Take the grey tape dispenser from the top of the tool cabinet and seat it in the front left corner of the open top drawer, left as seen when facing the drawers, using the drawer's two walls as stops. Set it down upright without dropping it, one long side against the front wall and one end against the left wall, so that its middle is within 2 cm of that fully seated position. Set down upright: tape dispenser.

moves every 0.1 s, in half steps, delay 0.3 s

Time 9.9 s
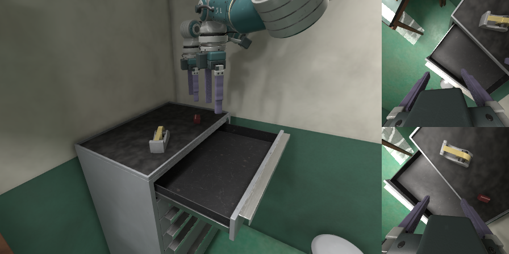C525 R497559438500600500480500598080e543501469 L510549380500600500480500598080e531492329

hold
R487498501500488500500
R469494502500470500500
R455490504500454500500
R447488505500448500500
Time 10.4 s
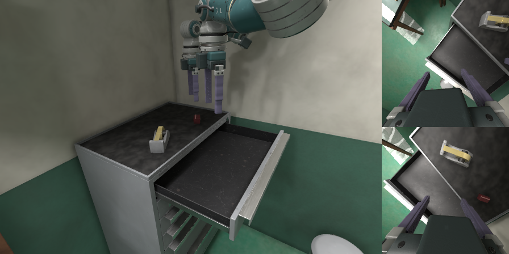C525 R497559438500600500479500598080e543501469 L510549380500600500480500598080e531492329

R445488505500446500500
R443486503500444500500
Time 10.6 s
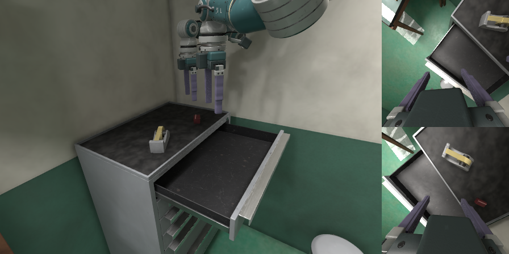C525 R493558438500600500467500595080e540501469 L510549380500600500480500598080e531492329

R445486505500444500500
R445488505499444501500
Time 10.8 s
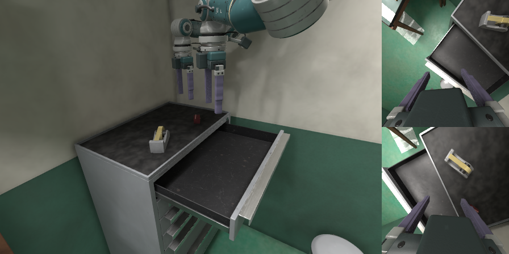C525 R488557438500600500451500587080e536499469 L510549380500600500480500598080e531492329

R445488505499444501500
R445488505501444501500
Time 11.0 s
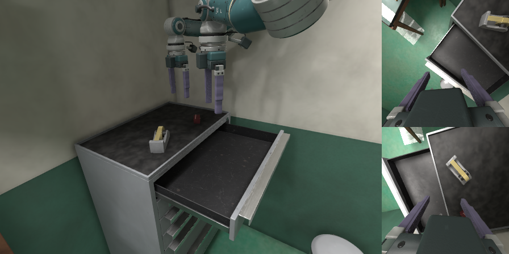C525 R483556439501600500435500576080e530497468 L510549380500600500480500598080e531492329

R445488505501444501500
R443488503500444500500
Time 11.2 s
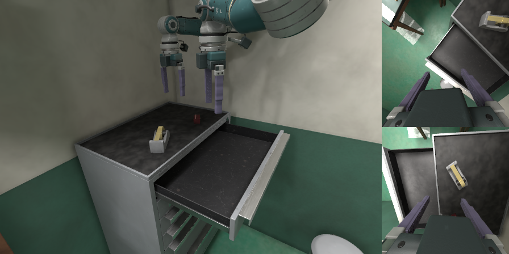C525 R477555439500600500422501562080e526495467 L510549380500600500480500598080e531492329

R445488505500446500500
R446488503499448501500
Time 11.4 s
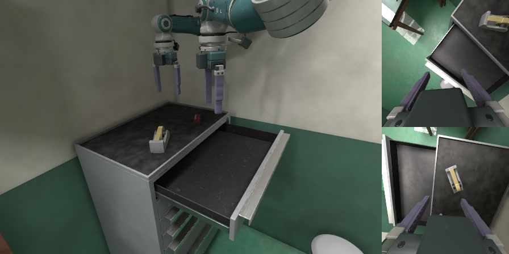C525 R473554440500600500414500551080e522493466 L510549380500600500480500598080e531492329

R460490504500460503500
R480494502
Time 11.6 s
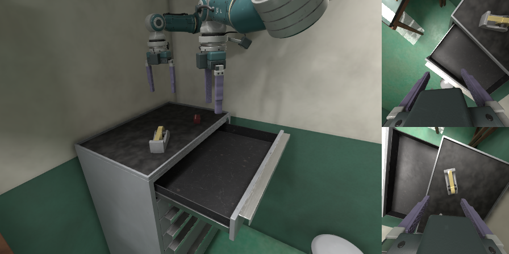C525 R466552440501600500404501529080e517490464 L510549380500600500480500598080e531492329

R494498500501494501500
hold
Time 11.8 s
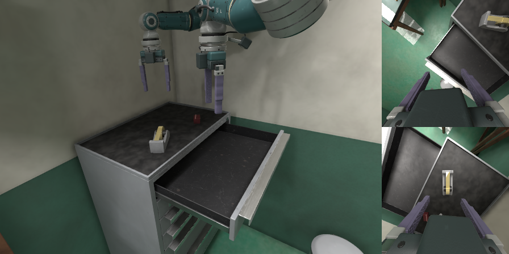C525 R461551441501600500401501512080e513488461 L510549380500600500480500598080e531492329

hold
R500502500
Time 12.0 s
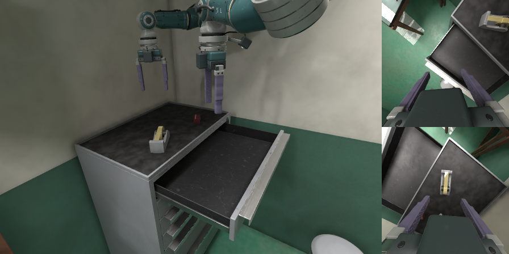C525 R460551441500600500400500507080e512487460 L510549380500600500480500598080e531492329

R500508500e500508500 L500508500e500508500
R500520500e500520500 L500520500e500520500
R500534500e500536500 L500534500e500534500
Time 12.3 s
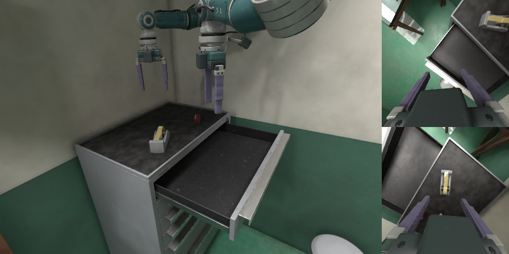C525 R460551441500600500400500507080e512487460 L510549380500600500480500598080e531492329

R500546500e501546499 L500546500e500544500
R500558500e500550497 L500556500e503550500
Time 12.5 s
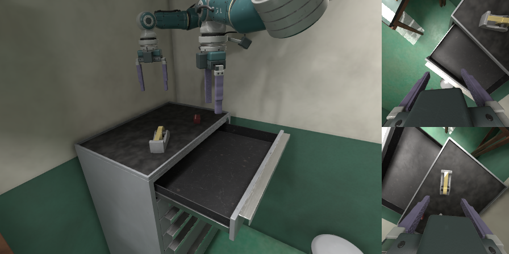C525 R459551441500600500400500507080e512487460 L510549380500600500480500598080e531492329

R500556500e500548497 L500556500e503550500
R500550500e500546500 L500550500e503548500
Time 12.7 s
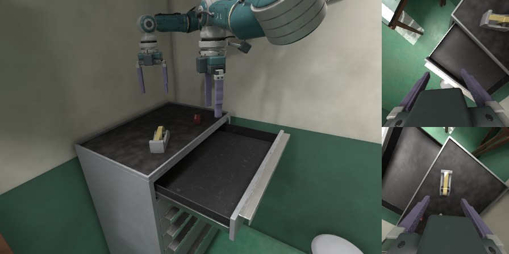C525 R459555441500600500400500507080e512490460 L510553380500600500480500598080e532495329

R500544500e501546501 L500546500e500546500
R500544500e501546501 L500544500e500546500
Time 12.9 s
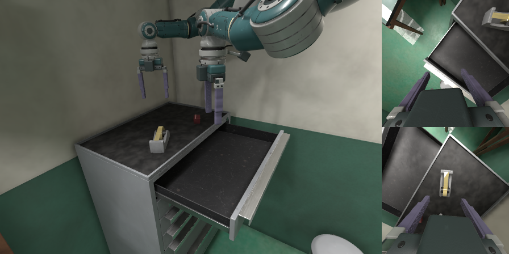C525 R460558441500600500400500507080e512495459 L510557380500600500480500598080e532500329

R500546500e500546500 L500544500e500546500
R500546500e500546500 L500544500e500544500
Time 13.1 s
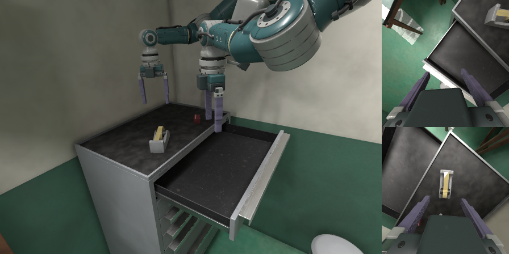C525 R460565441500600500400500507080e512500459 L510563380500600500480500598080e532505329

R500544500e500546500 L500544500e500544500
R500544500e500546500 L500546500e500544500
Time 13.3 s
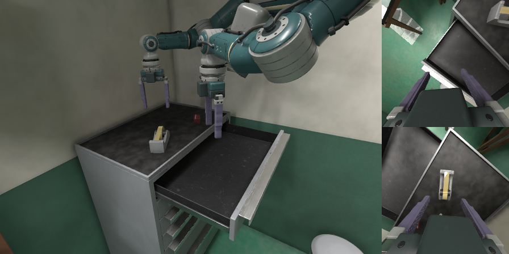C525 R460570441500600500400500507080e512504459 L510568380500600500480500598080e532509329

R500544500e500544500 L500546500e500544500
R500544500e500544500 L500544500e500544500
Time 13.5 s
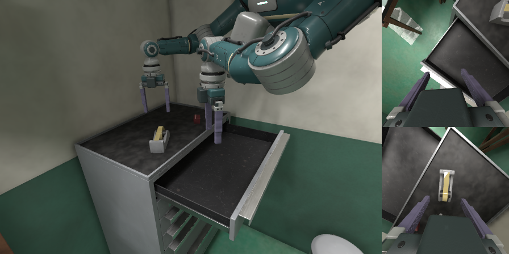C525 R460574441500600500400500507080e512509459 L510572380500600500480500598080e532514329

R500544500e500544500 L500542500e500544500
R500542500e500544503 L500540500e499544499
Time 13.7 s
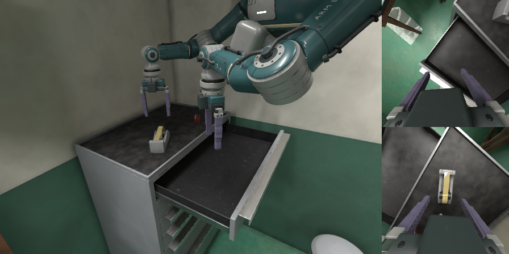C525 R460579441500600500400500507080e512513459 L510577380500600500480500598080e532518329

R500532500e500542506 L500532500e496542498
R500518500e498526504 L500518500
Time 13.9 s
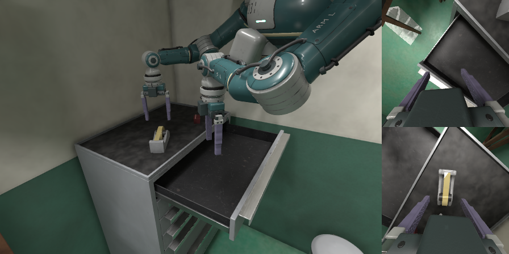C525 R460583441500600500400500507080e512518459 L510581380500600500480500598080e532523329

Re500510500 L500506500
hold
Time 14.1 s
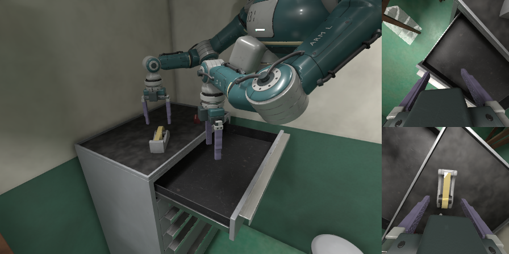C525 R460588441500600500400500507080e512522459 L511585380500600500480500598080e532527329

hold
hold
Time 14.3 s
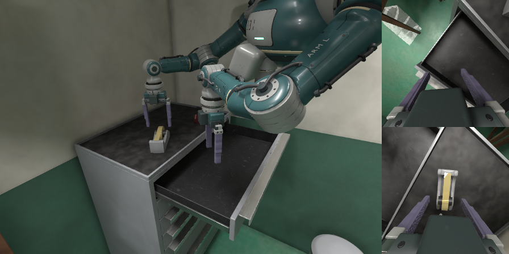C525 R460590441500600500400500507080e512526460 L511588380500600500480500598080e531530329

R500504500500500500492
R500528500
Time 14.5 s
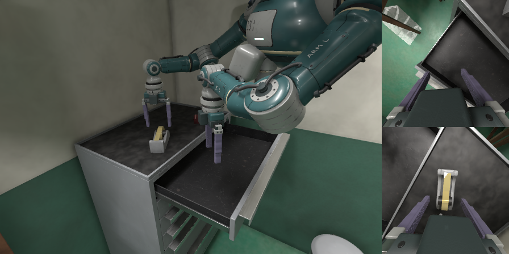C525 R460590441500600500400500507080e512525460 L510588380500600500480500598080e531530329

R500556500
R501574501
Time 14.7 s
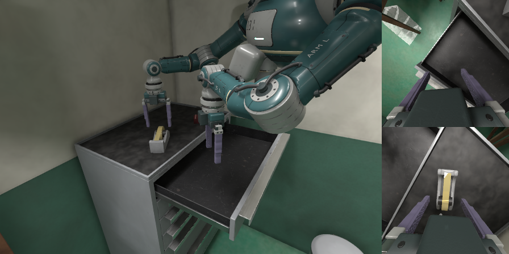C525 R460590441500600500400500507080e512525460 L510588380500600500480500598080e531530329

R500576500
R499564501
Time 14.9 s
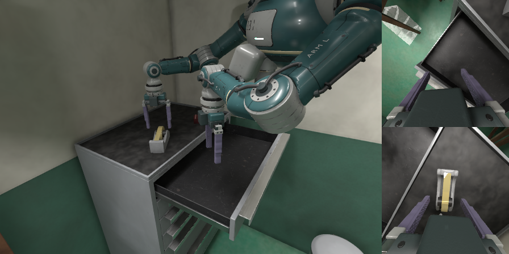C525 R460593441500600500400500507075e512526459 L510588380500600500480500598080e531530329

R500548500
R499526501
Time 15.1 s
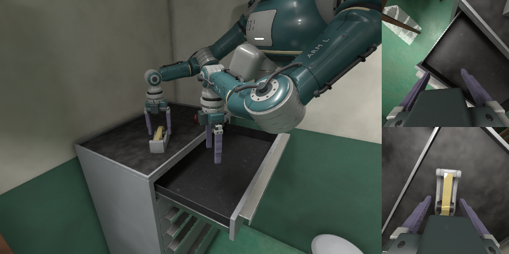C525 R460601441500600500400500507072e512527456 L510588380500600500480500598080e531530329

hold
hold
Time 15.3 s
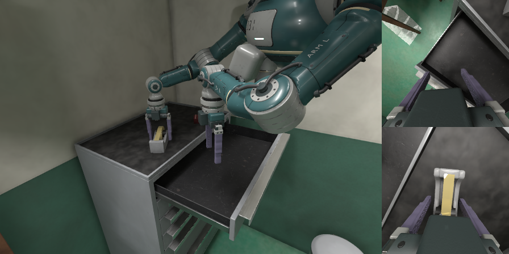C525 R460607441500600500400500507072e511528452 L511588380500600500480500598080e531530329

R500500500500500500460
R500500500500500500460
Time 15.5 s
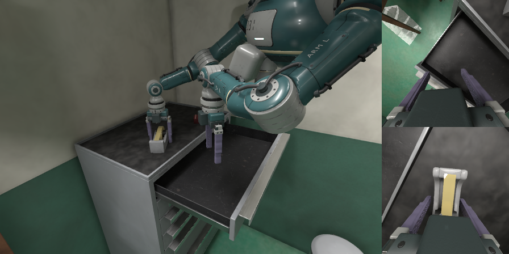C525 R460609441500600500400500507072e510528450 L511588380500600500480500598080e531530329

R500500500500500500460
hold
hold
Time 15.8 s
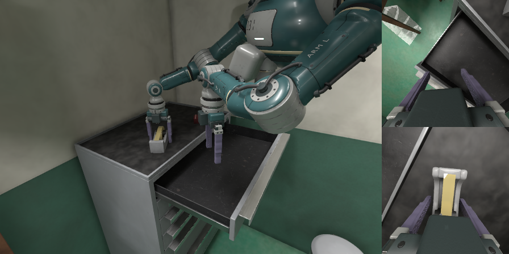C525 R460609441500600500400500507072e510528450 L510588380500600500480500598080e531530329

R500500500500500500460
R501500499500500500490
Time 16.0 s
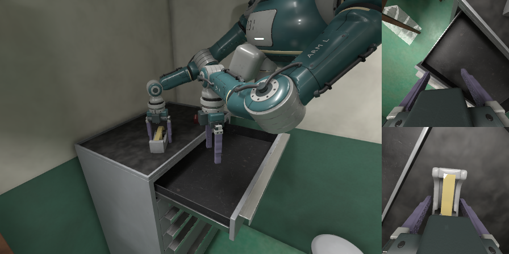C525 R460609441500600500400500507067e510528450 L510588380500600500480500598080e531530329

R501500499500500500490
R501498499500500500490
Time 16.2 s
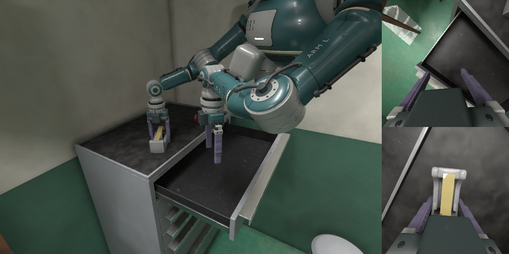C525 R459609441500600500400500507058e510528450 L510588380500600500480500598080e531530329

R501486499
R500470500
R496460501
R497456503
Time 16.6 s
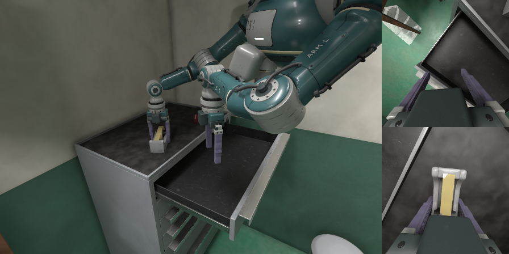C525 R460609441500600500400500507058e510528450 L510588380500600500480500598080e531530329

R499470499
hold
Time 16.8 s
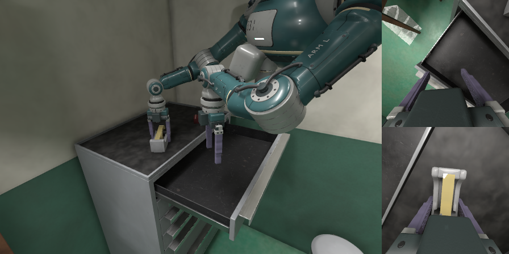C525 R460608441500600500400500507058e511529452 L511588380500600500480500598080e531530329

R499496499
hold
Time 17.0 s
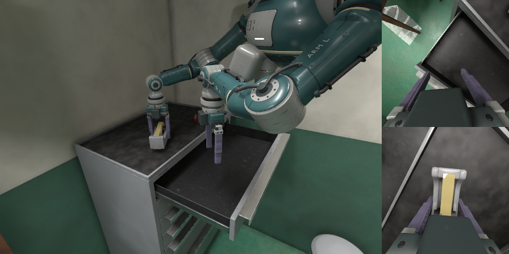C525 R460603441500600500400500507058e512528455 L511588380500600500480500598080e531530329

hold
R499496501
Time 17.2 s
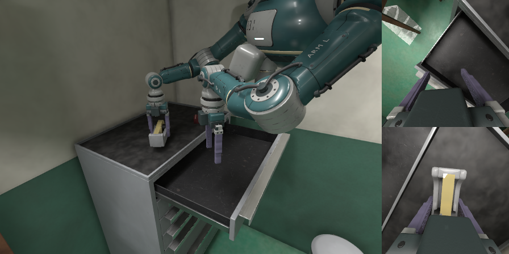C525 R460602441500600500400500507058e512528455 L511588380500600500480500598080e531530329

hold
R497496503
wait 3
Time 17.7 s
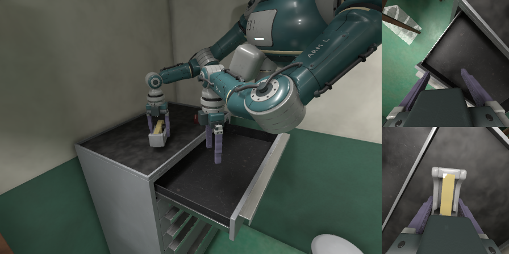C525 R460601441500600500400500507058e512528455 L511588380500600500480500598080e531530329

R522496474500506500500 L521506473
R547496448500514500500 L545512445
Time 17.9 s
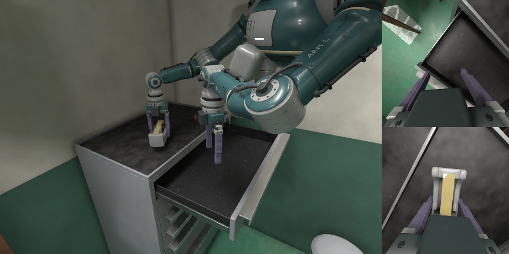C525 R460601441500600500400500507058e512528455 L511588380500600500480500598080e531530329

R574500424499520499500 L567518419
R581498420499524499500 L571518415
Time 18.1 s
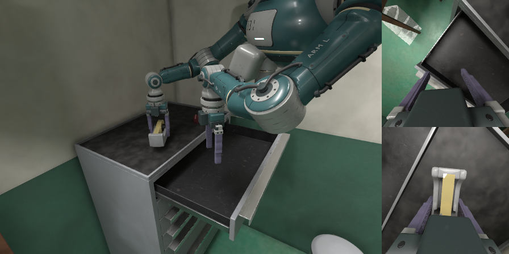C525 R460601441500600500400500507058e512528455 L511588380500600500480500598080e531530329

R584498414499524499500 L567518419501508504500
R584498411499524499500 L557516429501516510500
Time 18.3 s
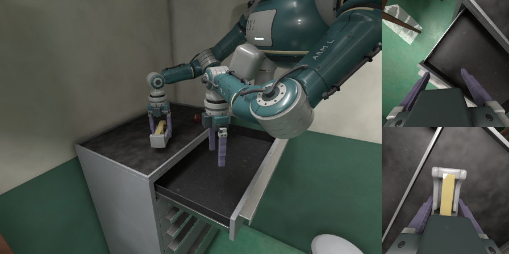C525 R464601436500600501401500511058e514530456 L515589375500600500480500598080e534531323

R583498413499524499500 L548514440502524517500
R584500411499526499500 L543514444502530520500
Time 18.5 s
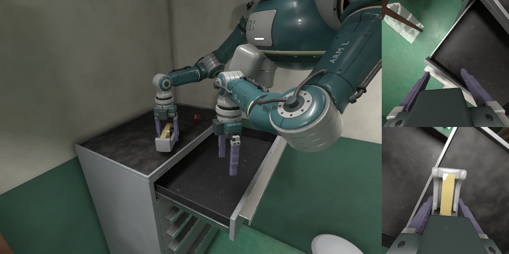C525 R472601429500600501402500519058e519534457 L522591367500600500480500598080e540532314

R584510414500526500500 L542516448503534521500
R583522416500524500500 L542518451505534523500
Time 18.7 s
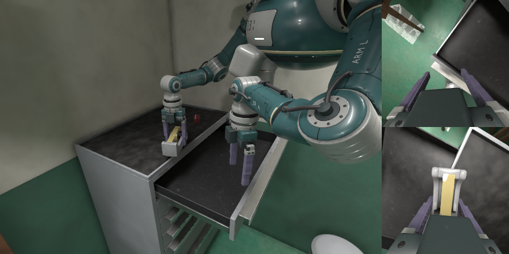C525 R478601422500600501403500525058e522537456 L526592361498600501483499599080e547531306

R578536420499524499500 L543524455503534524500
R574548421499524499500 L543530461503534524500
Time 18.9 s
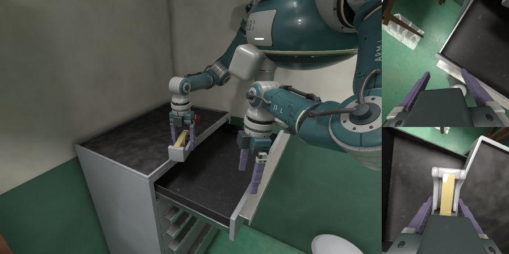C525 R488601411500600500406500535058e526541452 L532594354490599503495497600080e554529299

R569562428499518499500 L539542472503536524500
R565572432499512501500 L535550484506536524500
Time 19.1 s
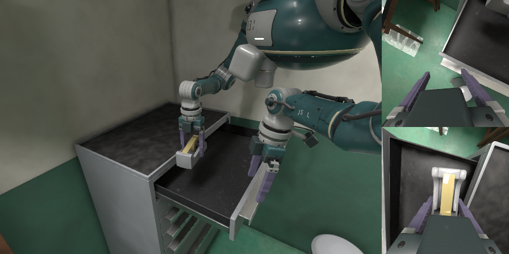C525 R496604403499600501410499543058e530544447 L536595349482598506507495600080e562525293

R562576437 L527558505506536524500
R559576437 L516560523505534523500e511526515
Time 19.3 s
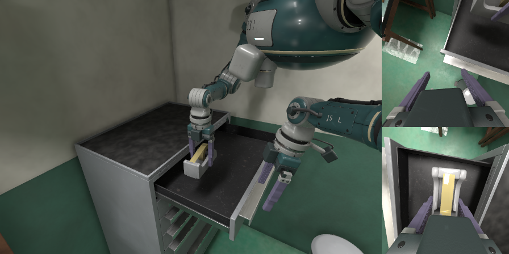C525 R504609395500600501414500551058e534546442 L540598345475596510519495598080e569521289

R550572448 L507562537505532523500e499542525
R537564460 L501560543503530521500
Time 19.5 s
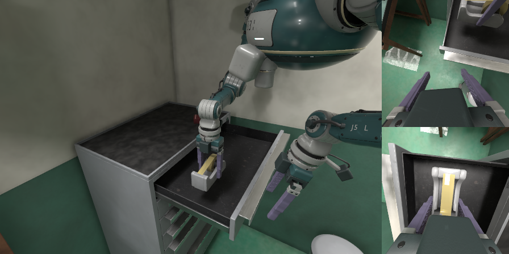C525 R510616388500600501416500555058e537548436 L544603343469594515532496595080e574519287

R521550475 L495562548502520514500
R509536486 L487558548
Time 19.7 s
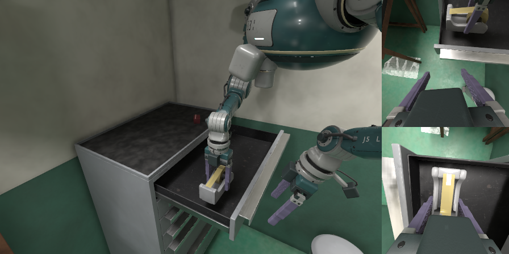C525 R516624382500600501417499556058e540548429 L546609345464591520543497590080e576521289

R502518496 L479540539
L479518525
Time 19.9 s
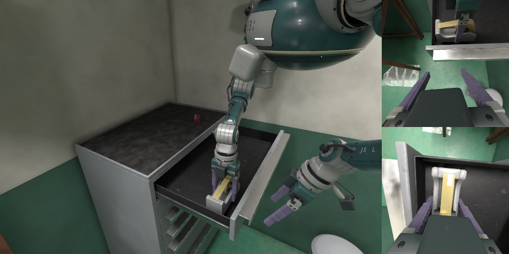C525 R521631378500600500417499556058e542547423 L546615349459588526552499585080e576526292

L484504509
hold
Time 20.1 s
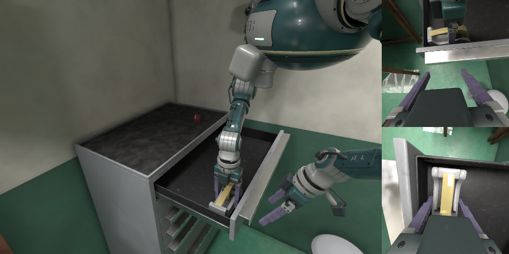C525 R522636376500600500417500556058e542546419 L545621354458586528556500583080e575532296

hold
R500496500
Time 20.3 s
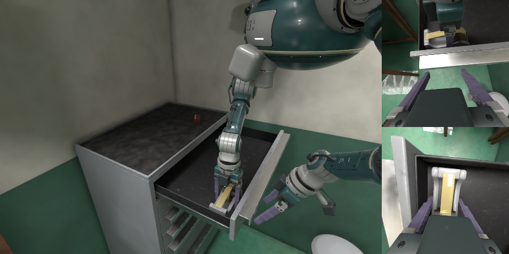C525 R522636376500600500417500555058e542546419 L543624357458586528555500583080e573534299

hold
hold
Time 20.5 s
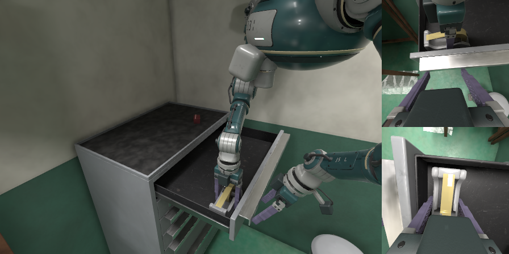C525 R522636376500600500417500555058e542546419 L543624357458587527555500583080e573535299

hold
hold
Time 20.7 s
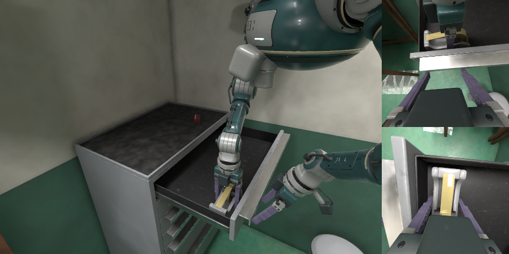C525 R522636376500600500417500555058e542546419 L543624357458587527555500583080e573535299

R497500497500500500510
R499500499500500500506
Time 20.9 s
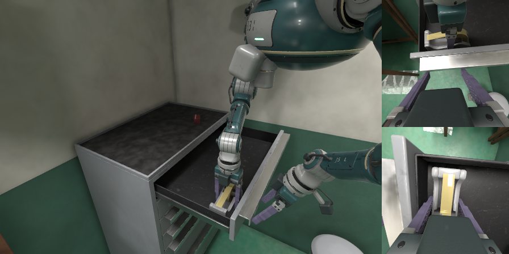C525 R522636376500600500417500555058e542546419 L543624357458587527555500583080e572535299

hold
hold
hold
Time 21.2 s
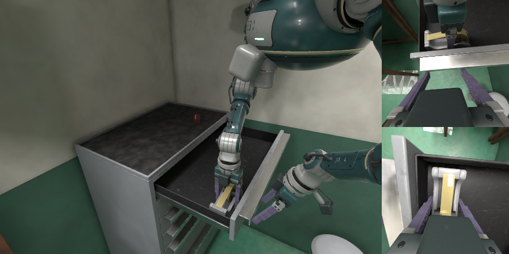C525 R522636376500600500417500555058e542546419 L543624357458587527555500583080e572535299

R499500501
R499490501
